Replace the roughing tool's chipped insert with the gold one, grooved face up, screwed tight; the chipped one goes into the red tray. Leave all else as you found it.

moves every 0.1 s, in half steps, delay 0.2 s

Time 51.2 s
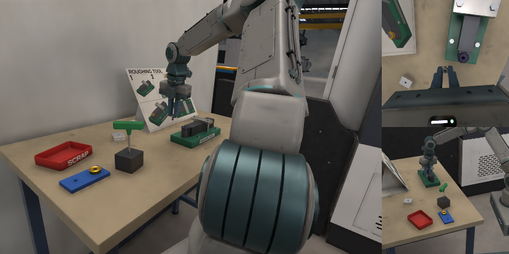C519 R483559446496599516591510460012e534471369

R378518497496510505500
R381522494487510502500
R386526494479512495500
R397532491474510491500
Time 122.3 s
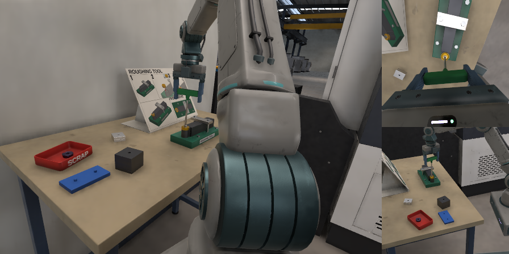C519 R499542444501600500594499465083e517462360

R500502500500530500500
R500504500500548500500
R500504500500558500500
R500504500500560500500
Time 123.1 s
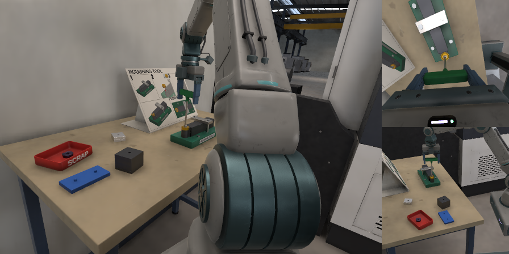C519 R499543444500600499558499419083e514462361

R500504500500564500500
R500504500500576500500
R500504500498588499500
R500504500498594499500
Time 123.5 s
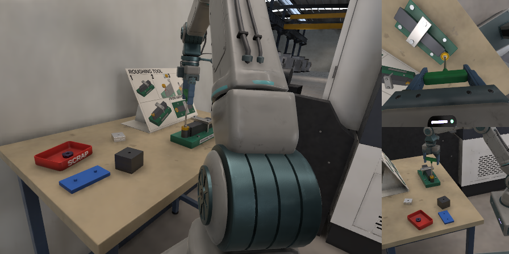C519 R499543444500600499515499401083e512462360

R500504500498596499500
R500504500500596500500
R500504500500592500500
R500504500498580499500
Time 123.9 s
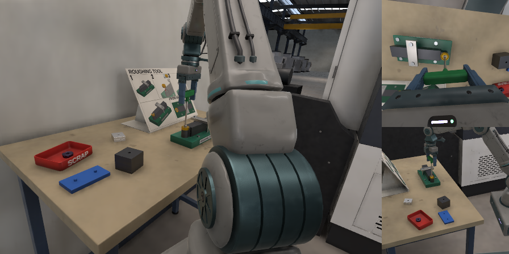C519 R499543444499600499457499410083e508462360

R502504501497566501500
R502504501499560502500
R501504498500558500500
R500502500498556499500
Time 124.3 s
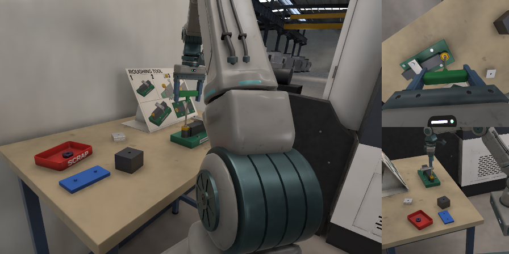C519 R499543445498600499411498454083e505462359

R500502500498556499500
R500504500498556499500
R501502498500558500500
R500502500500558500500
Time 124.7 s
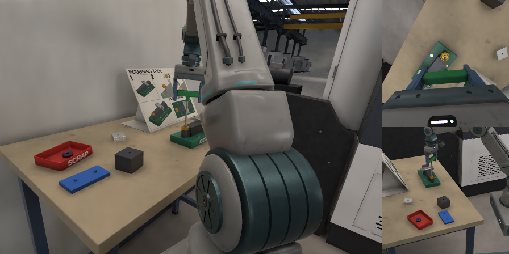C519 R499543445498600500400498494083e503463359

R500502500500558500500
R500502500500558500500
R500502500499556502500
R500502500499544502500
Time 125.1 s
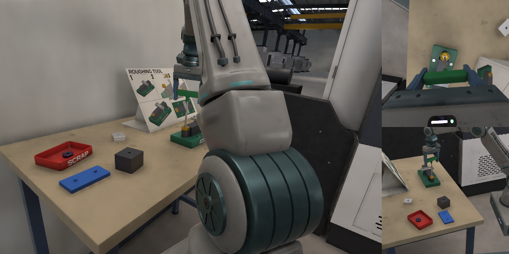C519 R499543445499600501406499534083e500463359

R500502500499532502500
R500500500500526500500
R500500500499524502500
R501500498499524502500
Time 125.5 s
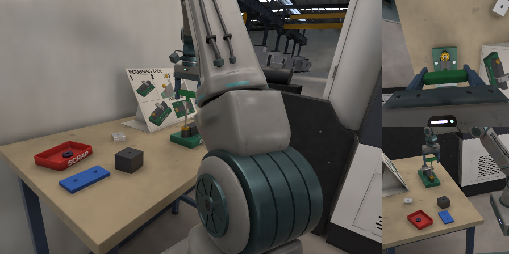C519 R499543445499600501418499558083e498463358

R500500500500494500500
hold
hold
hold
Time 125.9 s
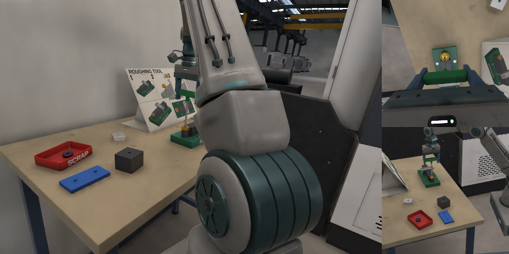C519 R499543445500600501420499560083e497463358

hold
R500488500
R499476497
R490466486506498500500
R476458470512496502500
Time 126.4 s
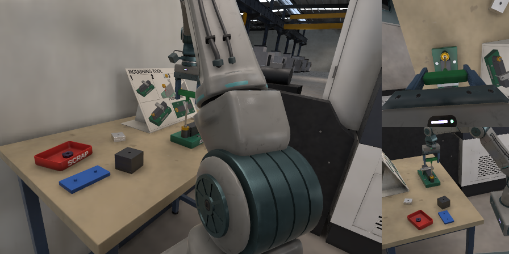C519 R499543445499600501420499560083e498463358

R455476446518492504500
R437490431521490505500
R427494413518488504500
R425494406511486504500
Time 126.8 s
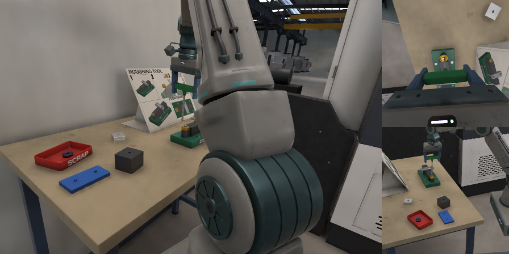C519 R494537439498600508418494557083e498457349

R424500408503486503500
R425504406497486501500
R426506402491486497500
R428510403485486495500
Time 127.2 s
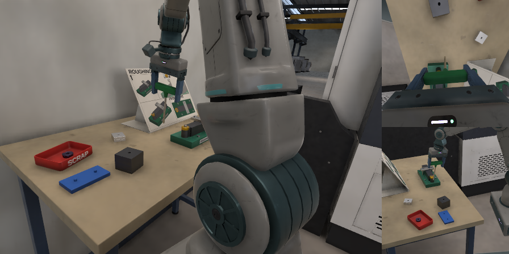C519 R478536421494598517413486548083e501448330

R433516406482488491500
R442524418480490491500
R462532446486492493500
R483536475491496497500
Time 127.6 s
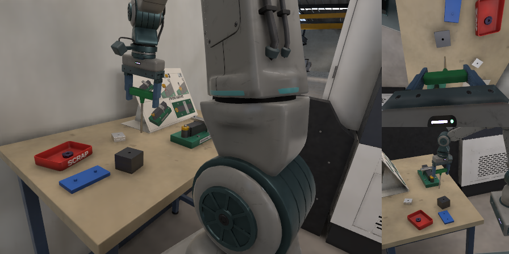C519 R463538400496600508409493541083e502446322

R496524494
hold
hold
hold
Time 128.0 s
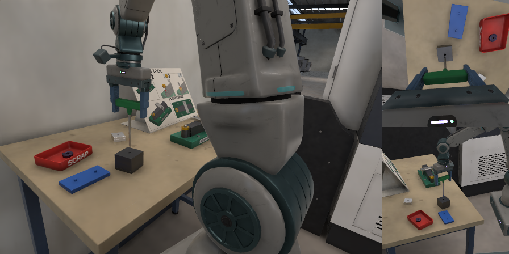C519 R458544393500600501407499537083e498447324

R503500499
R501506498
R499510497
R499510497
R499508497
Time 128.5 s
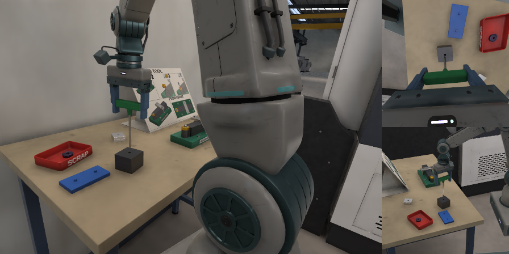C519 R458545393499600501407499538083e498447324

R499508497
R499510497
R500512500
R500512500
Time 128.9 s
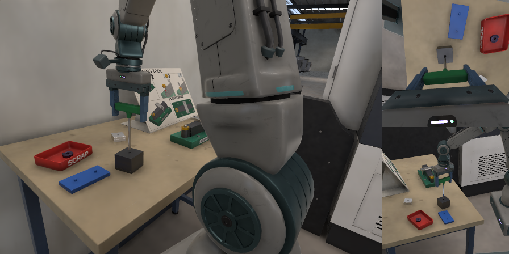C519 R458547392499600501407499538083e498447324

R500512500
R500508500
hold
hold
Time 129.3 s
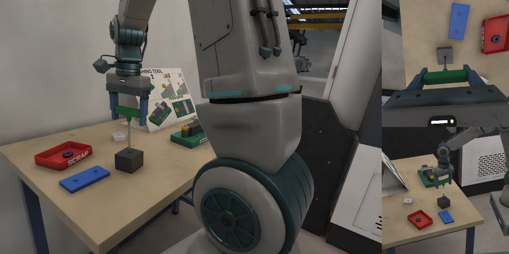C519 R458550392499600501407499538083e497448325

hold
R500520500
R500538500
R499544502
R500536500
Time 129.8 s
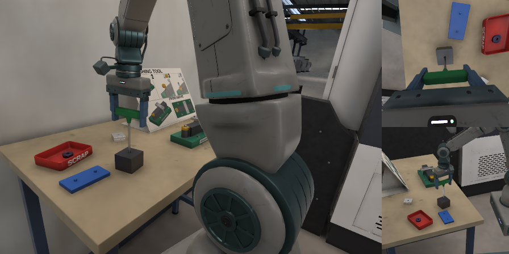C519 R458551392499600501407499538083e496448326

R501522498
R500508500
hold
hold
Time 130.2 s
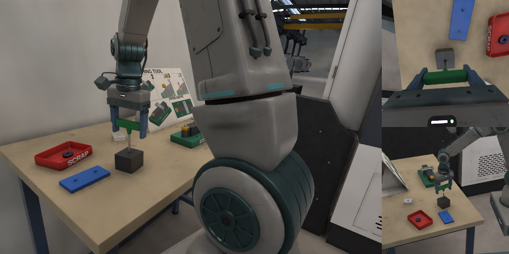C519 R458559392500600501407499538083e493450328

R500500500500500500527
hold
hold
hold
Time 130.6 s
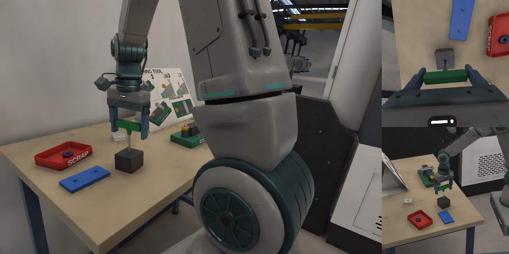C519 R458559392499600501407499538106e493450328

R500488500
R500466500
R501440496502500501500
R505422493505500504500
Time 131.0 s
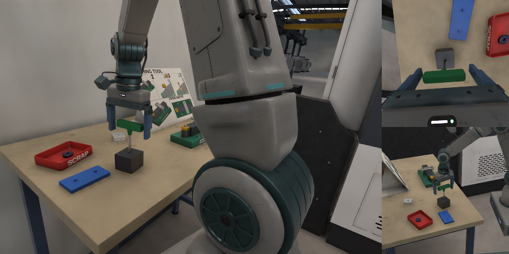C519 R458558392500600501407499538110e493450328

R513418481514500509500
R525424466524500517500
R529438459529500521500
R525456464524500517500
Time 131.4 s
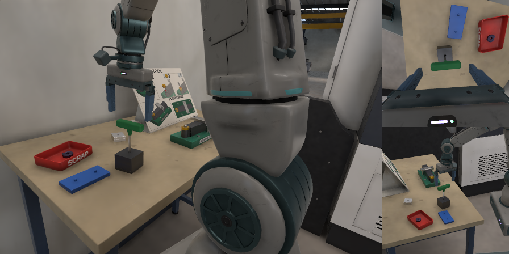C519 R459542390495600508407492537110e502446320

R516476480516500510500
R505490493
hold
hold
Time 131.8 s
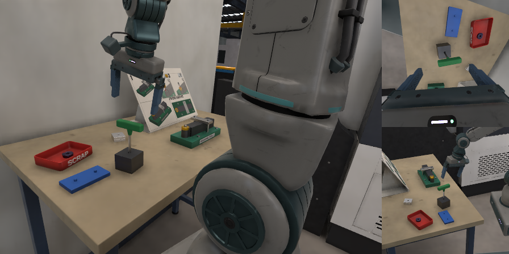C519 R464534384484596523409477535110e520443305

hold
hold
hold
hold
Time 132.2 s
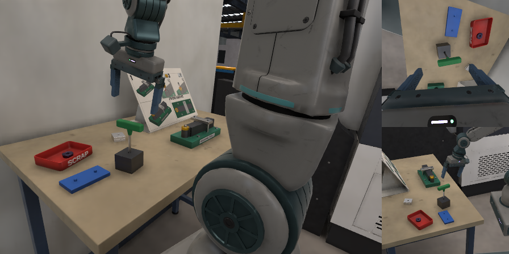C519 R464534384484596523409477535110e521443304

hold
hold
hold
hold
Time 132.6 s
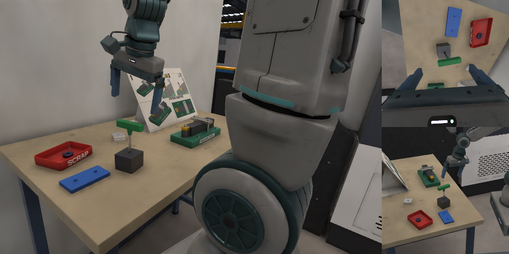C519 R464534384485596523409477535110e521443305

hold
hold
hold
hold
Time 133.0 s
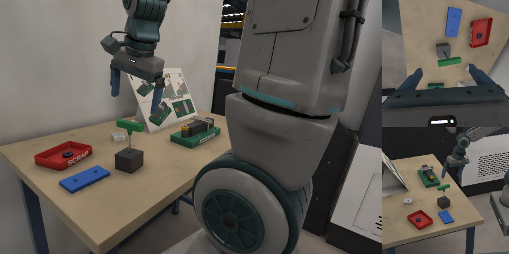C519 R464534384485596523409477535110e521443305

done
